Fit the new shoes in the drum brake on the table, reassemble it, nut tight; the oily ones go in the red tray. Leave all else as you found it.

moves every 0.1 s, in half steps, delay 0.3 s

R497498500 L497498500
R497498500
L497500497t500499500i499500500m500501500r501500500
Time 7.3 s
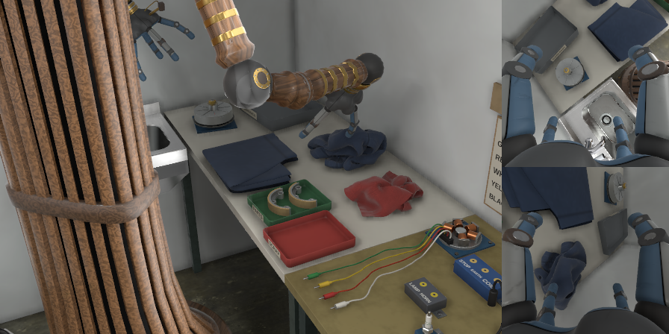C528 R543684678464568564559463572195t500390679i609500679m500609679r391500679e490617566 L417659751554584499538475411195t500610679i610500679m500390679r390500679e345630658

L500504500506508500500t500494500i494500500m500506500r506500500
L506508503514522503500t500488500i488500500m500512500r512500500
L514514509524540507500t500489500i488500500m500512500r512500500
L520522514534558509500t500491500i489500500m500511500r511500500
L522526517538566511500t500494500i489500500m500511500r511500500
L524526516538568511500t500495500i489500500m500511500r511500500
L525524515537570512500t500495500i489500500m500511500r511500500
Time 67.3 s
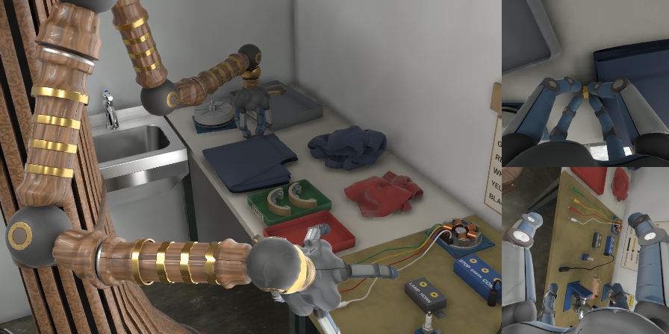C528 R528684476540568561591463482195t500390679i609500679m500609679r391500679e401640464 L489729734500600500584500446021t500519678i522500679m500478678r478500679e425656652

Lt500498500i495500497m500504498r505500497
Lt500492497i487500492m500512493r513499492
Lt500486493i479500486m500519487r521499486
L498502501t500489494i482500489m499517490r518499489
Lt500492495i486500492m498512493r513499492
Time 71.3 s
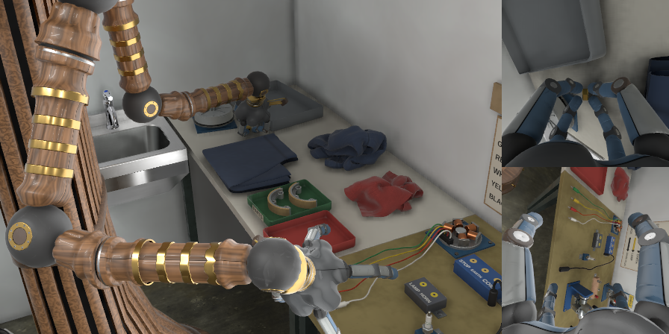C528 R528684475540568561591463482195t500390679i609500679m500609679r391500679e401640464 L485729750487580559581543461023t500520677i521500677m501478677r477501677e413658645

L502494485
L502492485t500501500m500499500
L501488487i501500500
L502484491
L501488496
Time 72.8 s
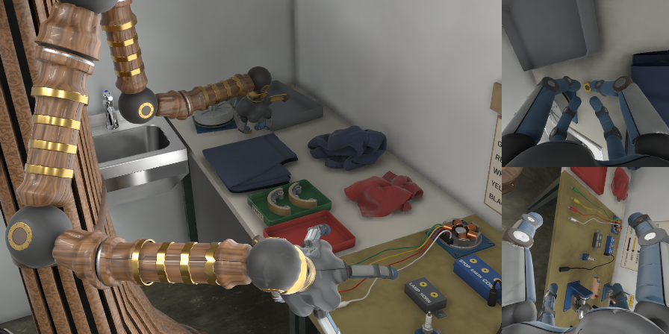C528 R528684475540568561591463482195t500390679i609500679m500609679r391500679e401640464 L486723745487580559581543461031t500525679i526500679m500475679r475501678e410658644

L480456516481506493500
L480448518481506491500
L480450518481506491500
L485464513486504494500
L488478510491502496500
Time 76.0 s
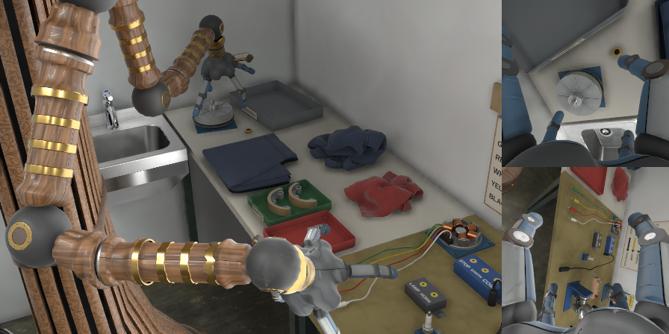C528 R528684476540568561591463482195t500390679i609500679m500609679r391500679e401640464 L460703767510597522569509428149t500588679i646500657m500419679r356500659e421657655

L473514520493506498500t500492500m500512500
L486516510t500492500m500512500
L495512504t500492500m500512500
L498508499t500491500m500512500
L498504499t500489500m500513500
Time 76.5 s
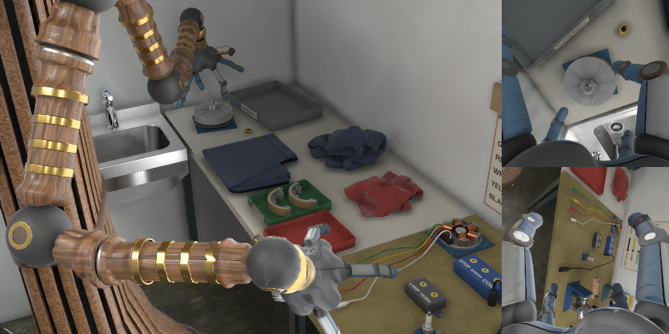C528 R528684476540568561591463482195t500390679i609500679m500609679r391500679e401640464 L451704775515598511562499422117t500574679i646500657m500437679r356500659e429653665

L498504501t500488500m500513499
L498504501t500488500m500513494
L498504499t500488500m500513489
L498504499t500487500m500506493
L498504501t500487495m500504494
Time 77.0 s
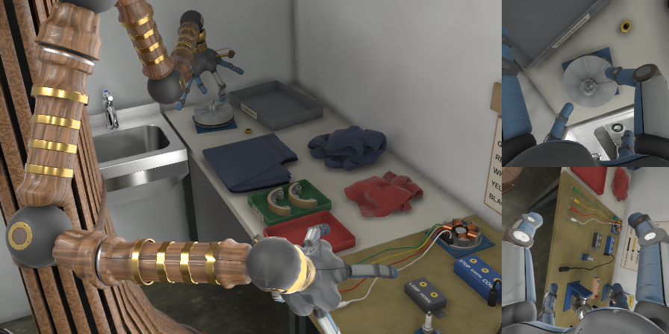C528 R528684476540568561591463482195t500390679i609500679m500609679r391500679e401640464 L451706775515598512562500422085t500559679i646500657m500454678r356500659e428654665

L498504501t500487490m500502497
Lt500494495m500503498
L498502499t500496501i496500504m500508495r501500501
L498502501t500499497i500501500m500500499r499500498
Lt500496496i499500500m500501500
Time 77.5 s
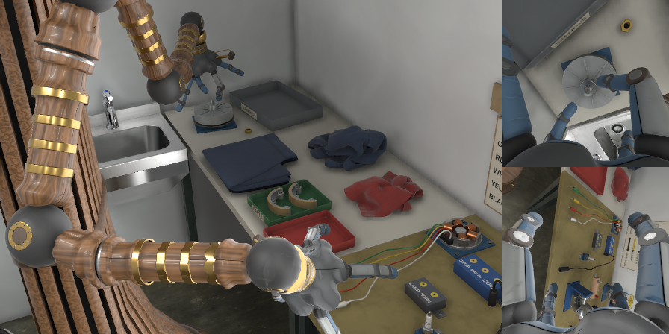C528 R528684476540568561591463482195t500390679i609500679m500609679r391500679e401640464 L450707775515598512562500422056t500539672i646500657m500463668r356500659e428654665

Lt500494495i498500502m500505498r501500501
Lt500499497i502500498m500497501r496500496
Lt500502499i505500496r495500496
Lt500502499m500495502
Lt500501499r496500496
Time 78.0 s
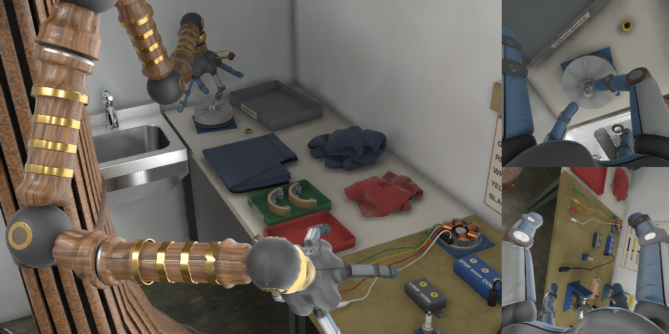C528 R528684476540568561591463482195t500390679i609500679m500609679r391500679e401640464 L451707775515598512562500422046t500534668i642500661m500469665r359500662e428654665

Li501500499r498500498
hold
hold
L498502499
L499512498
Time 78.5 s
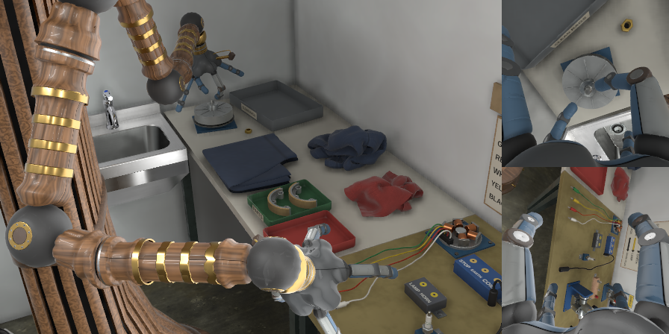C528 R528684476540568561591463482195t500390679i609500679m500609679r391500679e401640464 L451707775515598512562500422053t500536667i646500658m500464667r354500657e428654665

L499524498
L499540498
L500550500
L500542500
L499526498
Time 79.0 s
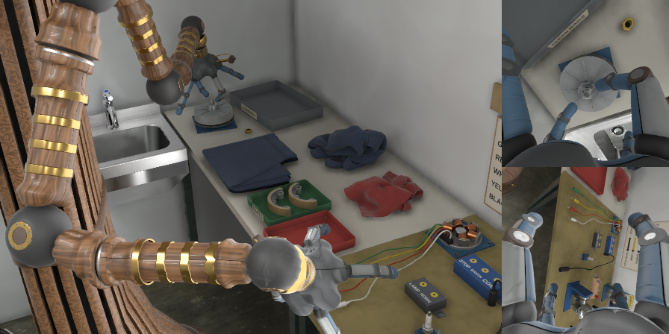C528 R528684476540568561591463482195t500390679i609500679m500609679r391500679e401640464 L451713775515598512562500422053t500537667i646500658m500464667r354500657e427654664

L498512499
hold
hold
Lt500499499m500502497
Lt500492497m500508496
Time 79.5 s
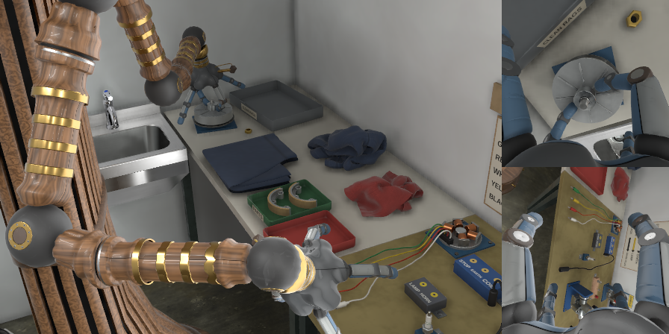C528 R528684476540568561591463482195t500390679i609500679m500609679r391500679e401640464 L451719774515598512562500422053t500536666i646500658m500464667r354500657e426654663

Lt500488497m500511496
Lm500511498
Lm500510499
Lt500505500i499500501m500506496r501500501
Lt500496495i495500504m500517487r506500505
Lt500487489i493500506m500526478r507500506
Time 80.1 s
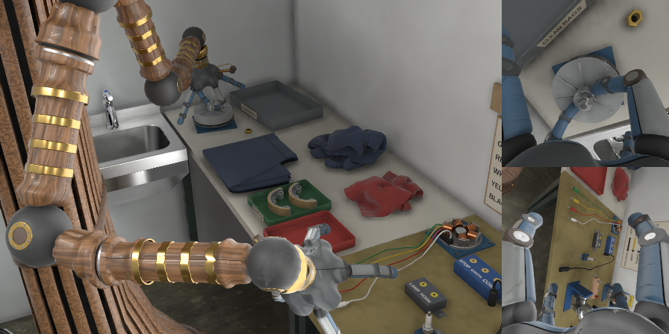C528 R528684476540568561591463482195t500390679i609500679m500609679r391500679e401640464 L451719775515598512562500422035t500527664i646500658m500472664r354500657e426654663

L500496500t500485489i492500506m499527477r508500506
L500486500t500485489i492500506m500530478r508500506
L498474501t500483486i492500506r508500506
L498456499i492500505r508500505
L498440499t500482486i492500505r508500505
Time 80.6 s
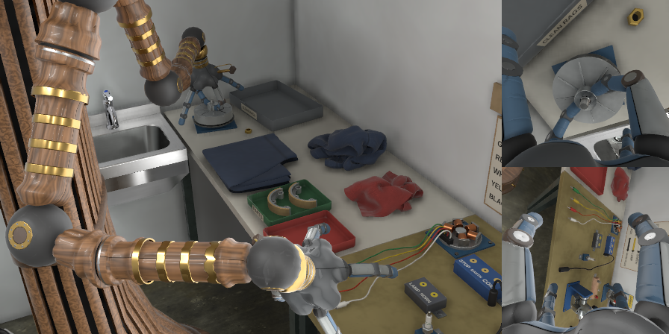C528 R528684476540568561591463482195t500390679i609500679m500609679r391500679e401640464 L451719775515598512562500422032t500528663i637500665m499476662r363500664e427654664

L500430500i492500505r508500505
L498430501i492500505r508500505
L498448501i491500505r509500505
L498468499i493500504r508500504
L498482501
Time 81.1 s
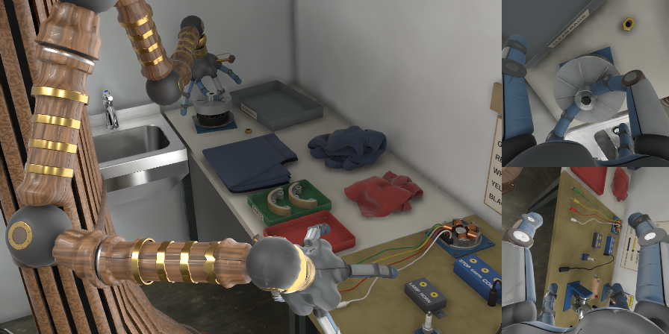C528 R528684476540568561591463482195t500390679i609500679m500609679r391500679e401640464 L451706775515598512562500422032t500528662i627500672m499477662r373500671e428654665

Li496500502r505500502
hold
hold
hold
L497496497
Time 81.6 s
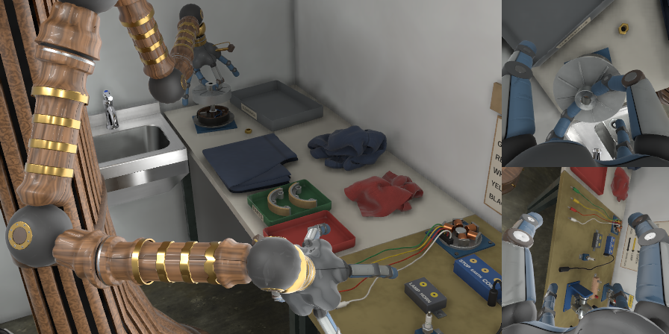C528 R528684476540568561591463482195t500390679i609500679m500609679r391500679e401640464 L451700775515598512562500422032t500528662i617500677m499477662r384500677e429653666

L497494488i499500500m502530477
L496490478
L491484461
L487482439
L486484417
L484488401
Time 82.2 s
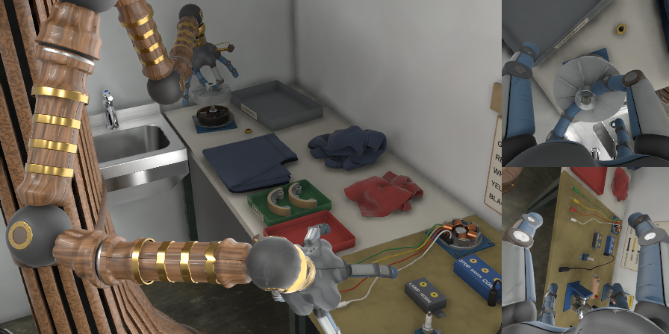C528 R529684476540568561591463482195t500390679i609500679m500609679r391500679e401640464 L450698770515598512562500422032t500528663i616500677m500477663r384500677e426655662

L480498393
L480514395498502501500
L485544411
L488574431
L491590455
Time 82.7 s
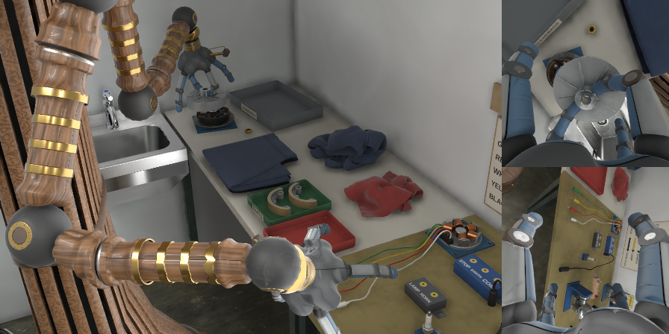C528 R528684476540568561591463482195t500390679i609500679m500609679r391500679e401640464 L446697747514598513562501422032t500528663i616500677m500477663r384500677e400658643

L495592476
L497578490
L498558499500500500500m502530475
L498538501
L498522499
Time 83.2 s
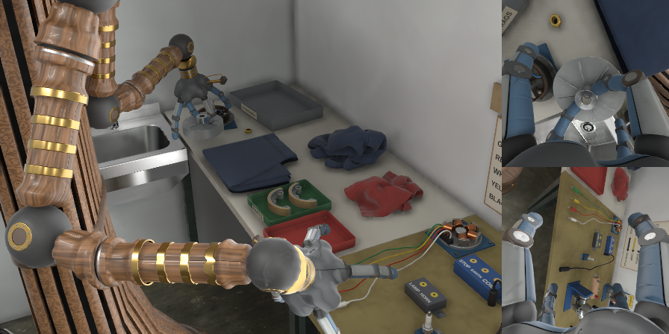C528 R528684476540568561591463482195t500390679i609500679m500609679r391500679e402640464 L444720733514598512562501421032t500529663i616500677m500477663r384500677e385656633

hold
L496500501
hold
hold
L498502501t500486491m502523483
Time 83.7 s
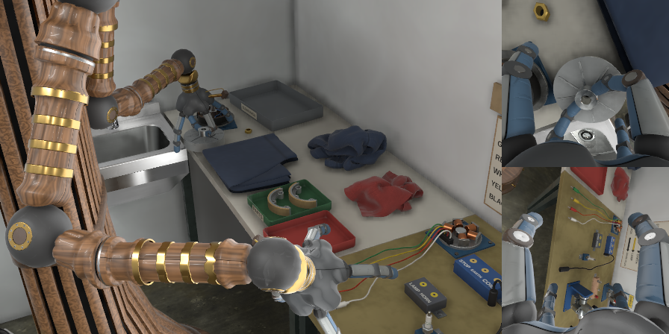C528 R528684475540568561591463482195t500390679i609500679m500609679r391500679e402640464 L444726733514598512562501421032t500529663i616500677m500477663r384500677e385656633

Lt500495497m501509495
Lt500501500m500500501
Lt500501500m500499500
Lt500502500m500498500
Lt500502499m500498499
Lt500505501i506500497m500493499r494500497
